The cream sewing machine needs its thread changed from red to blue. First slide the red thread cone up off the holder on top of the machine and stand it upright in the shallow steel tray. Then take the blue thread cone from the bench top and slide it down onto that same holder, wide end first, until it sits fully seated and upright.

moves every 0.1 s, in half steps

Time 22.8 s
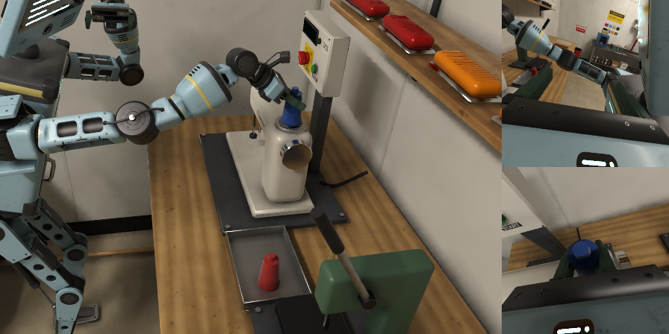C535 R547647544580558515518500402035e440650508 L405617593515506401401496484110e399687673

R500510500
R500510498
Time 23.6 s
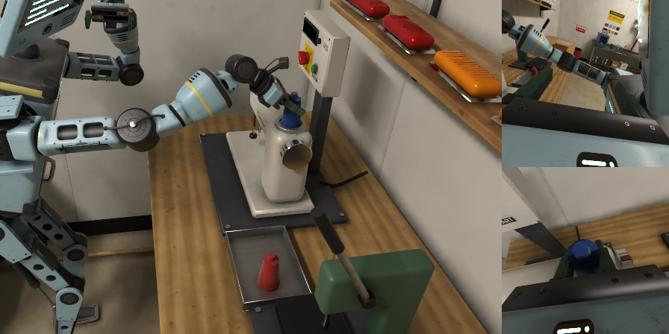C535 R547650544581557515518500402035e440653506 L405617593515506401401496484110e399687673

R500500500
hold
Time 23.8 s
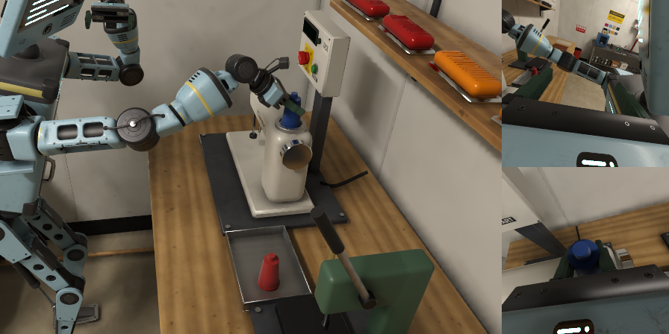C535 R547650544580558515518500402035e440653506 L405618593515506401401496484110e399687673

hold
hold
hold
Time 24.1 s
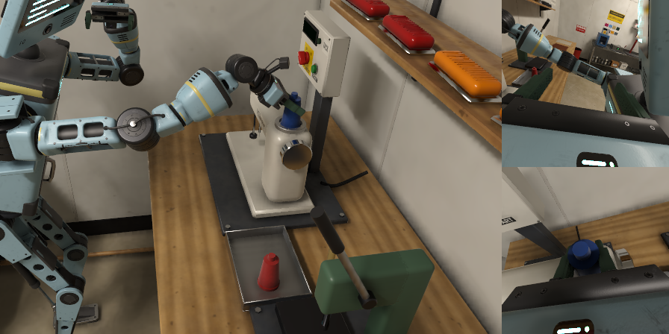C535 R547650544580558515518500402035e440653506 L405617593515506401401496484110e399687673

hold
R500500500500500500540
R500500500500500500540
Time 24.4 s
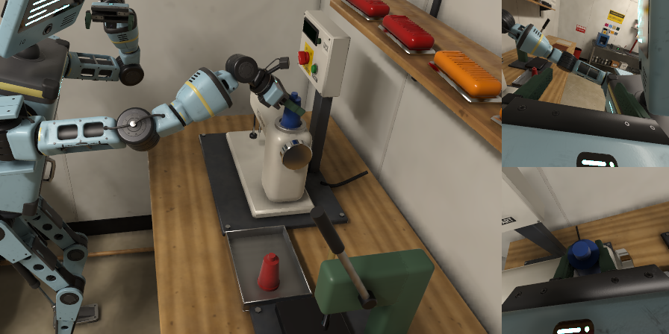C535 R547650544580558515518500402039e440653506 L405617593515506401401496484110e399687673

R500500500500500500540
R500500500500500500535
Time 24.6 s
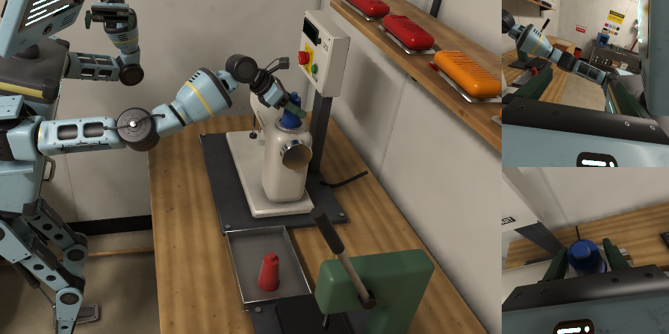C535 R547650544580558515518500402068e440653506 L405617593515506401401496484110e399687673

hold
hold
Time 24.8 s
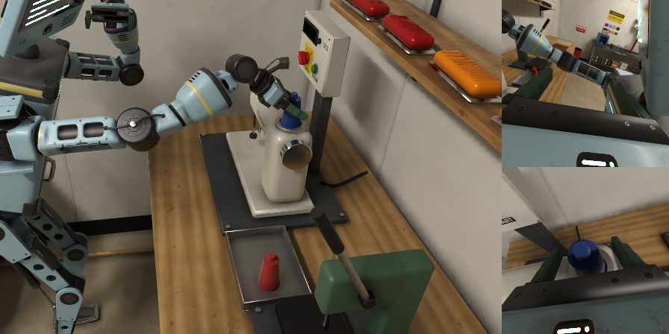C535 R547650544580558515518500402088e440653506 L405617593515506401401496484110e399687673

R496496500
R488490499
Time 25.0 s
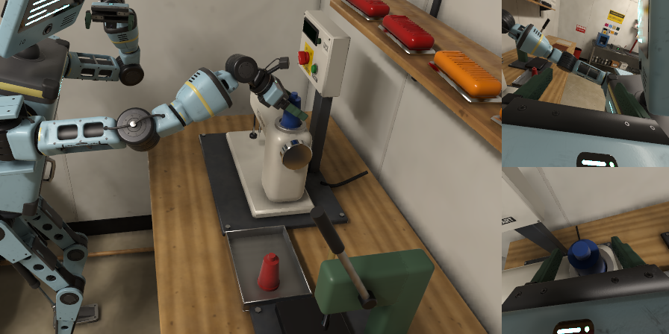C535 R547650544580558515518500402088e440653506 L405617593515506401401496484110e399687673

R473480494
R453468490
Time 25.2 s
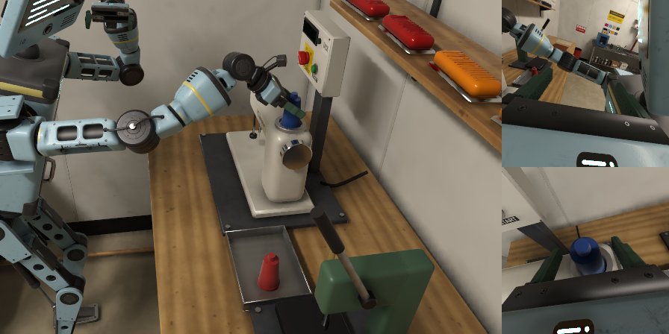C535 R544648544581557515518500402088e440654503 L405617593515506401401496484110e399687673

R437458490
R427452489
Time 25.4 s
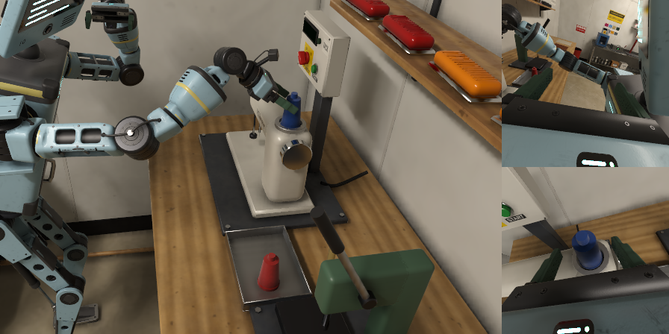C535 R538644542581557514518500402088e440656498 L405617593515506401401496484110e399687673

R420454487502500498500
R415462488501500494500
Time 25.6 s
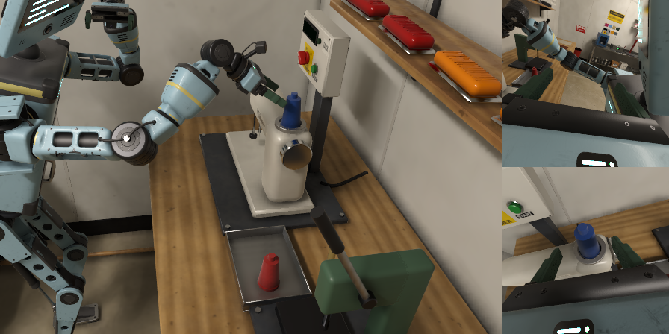C535 R529638541581556515518500402088e440656492 L405617593515506401401496484110e399687673

R417472488501500492500
R427480489501498492500
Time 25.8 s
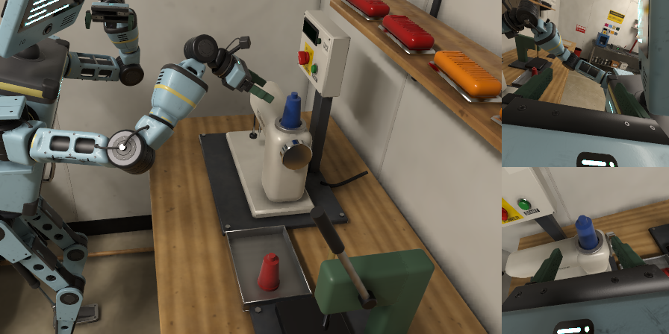C535 R522636540583554515518500402088e438659486 L405617593515506401401496484110e399687673

R443488491501498494500
R463494493502500496500
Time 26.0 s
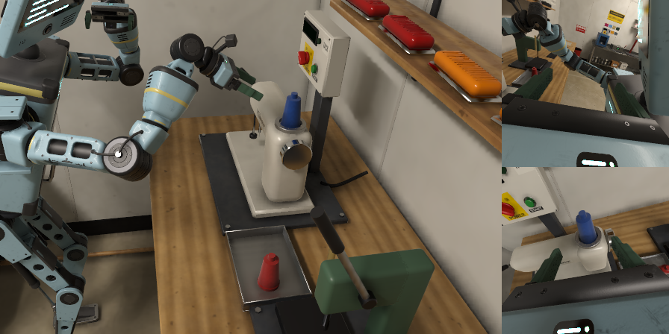C535 R514634538585551516518500402088e437660482 L405617593515506401401496484110e399687673

R480496496
R492498499
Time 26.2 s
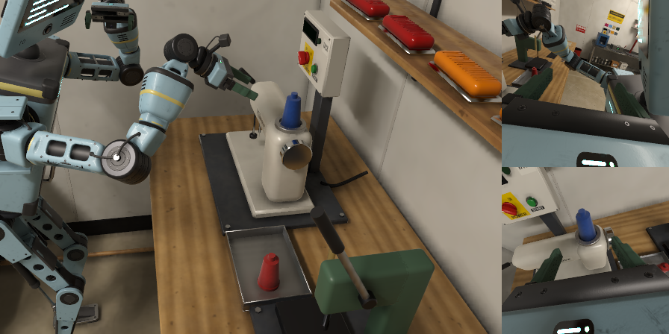C535 R511633537585550516518500402088e437661480 L405617593515506401401496484110e399687673

hold
hold
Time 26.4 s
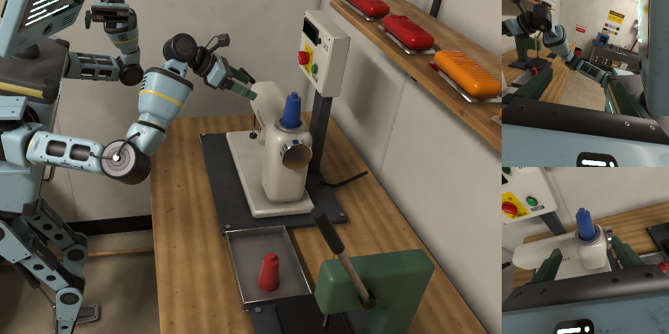C535 R511633537585550516518500402088e437661480 L405617593515506401401496484110e399687673

hold
hold
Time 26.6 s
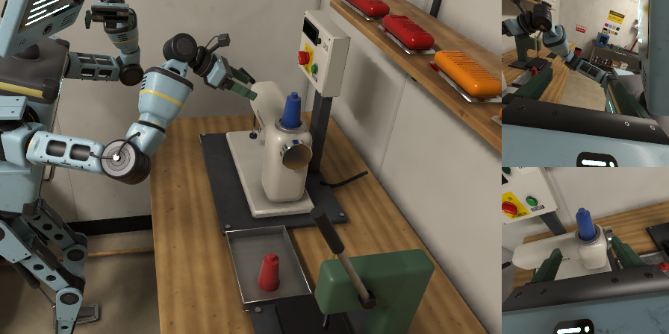C535 R511633537585550516518500402088e437661480 L405617593515506401401496484110e399687673

hold
hold
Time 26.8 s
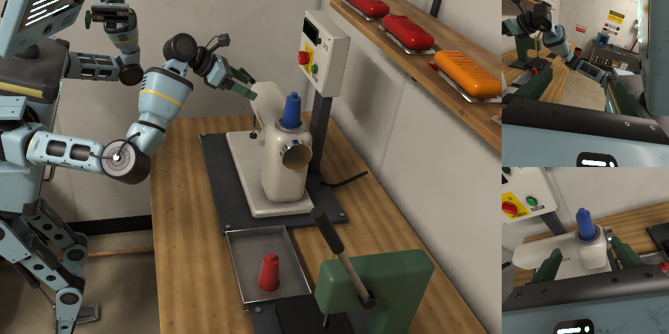C535 R511633537585550516518500402088e437661480 L405617593515506401401496484110e399687673

hold
hold
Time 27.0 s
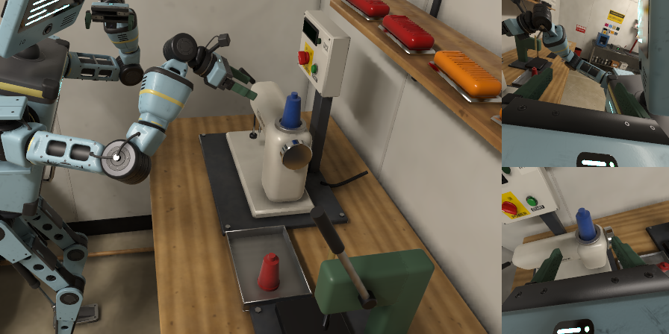C535 R511633537585550516518500402088e437661480 L405617593515506401401496484110e399687673

done
